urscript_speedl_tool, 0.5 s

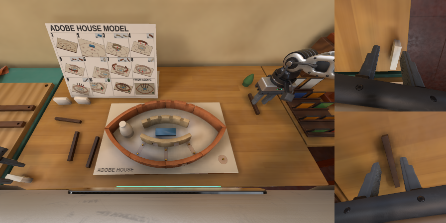R 405 469 347, 0 100 0, -100 0 -1, 34. L -466 436 56, 2 100 -1, -23 0 -97, 36. Base. Head 0 58. Camera 514, 0 85 53, 100 0 0

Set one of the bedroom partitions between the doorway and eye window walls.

speedl(in_tool([0.000, 0.000, 0.000, 0.00, 0.00, 0.00]), a=5) # right
rq_move(177) # right
speedl(in_tool([-0.045, 0.031, 0.014, 0.00, -0.04, -0.07]), a=5) # left
rq_move(172) # left
set_base([0.000, 0.000, 0.000])
set_head([0.00, 0.00])
